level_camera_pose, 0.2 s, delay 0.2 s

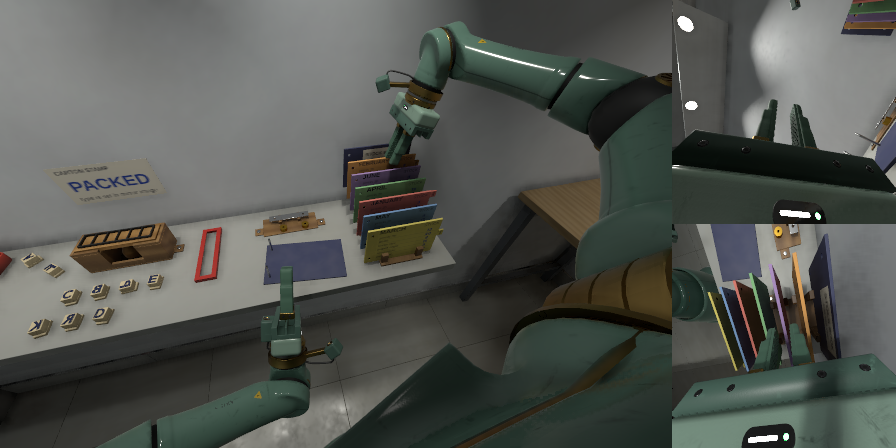R 131 307 517, -29 96 -7, -23 0 97, 18. L -89 390 252, -2 -69 72, -15 72 68, 20. Base. Head -33 46. Camera 513, 0 72 70, 100 0 0
R533577379471596493477500597018 L478598313498431572485572568020 B500500500 E500500

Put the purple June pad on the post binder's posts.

R533583379
